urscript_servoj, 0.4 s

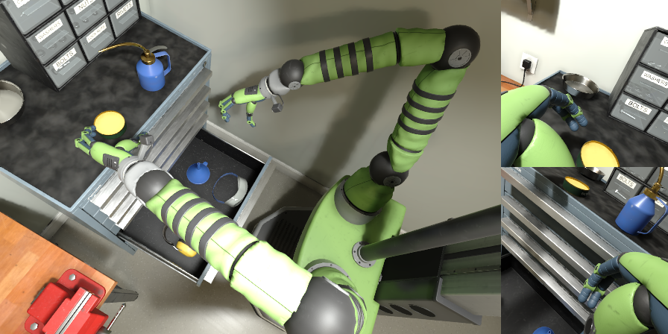R joints -15 11 -2 119 -26 20 14, 567 -135 569, -3 9 -100, 95 31 0, 72, tips 15 -3 144, 23 84 143, 6 84 144. L joints -12 22 -8 98 -16 -1 59, 785 156 689, 46 -66 -59, -85 -52 -7, 108, tips 15 20 143, 23 -102 144, 6 -103 144. Torso joints 325. Camera 412 391 1384, 5 -43 -90, -87 -46 17
servoj([-0.2628, 0.1876, -0.0279, 2.0714, -0.4616, 0.3505, 0.2368]) # right
rq_move(99) # right
set_thumb([0.015, -0.003, 0.144]) # right
set_index([0.023, 0.084, 0.143]) # right
set_middle([0.006, 0.084, 0.144]) # right
servoj([-0.2040, 0.3815, -0.1318, 1.7028, -0.2721, -0.0151, 1.0265]) # left
rq_move(23) # left
set_thumb([0.015, 0.020, 0.143]) # left
set_index([0.023, -0.102, 0.144]) # left
set_middle([0.006, -0.103, 0.144]) # left
set_torso([0.325])

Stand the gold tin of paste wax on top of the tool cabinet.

servoj([-0.2631, 0.1886, -0.0285, 2.0706, -0.4627, 0.3498, 0.2374]) # right
rq_move(100) # right
set_thumb([0.015, -0.004, 0.144]) # right
set_index([0.023, 0.084, 0.144]) # right
servoj([0.0069, 0.1371, 0.0745, 1.8984, -0.2697, 0.0378, 0.9639]) # left
rq_move(22) # left
set_thumb([0.015, 0.021, 0.142]) # left
set_index([0.023, -0.103, 0.144]) # left
set_middle([0.006, -0.103, 0.143]) # left
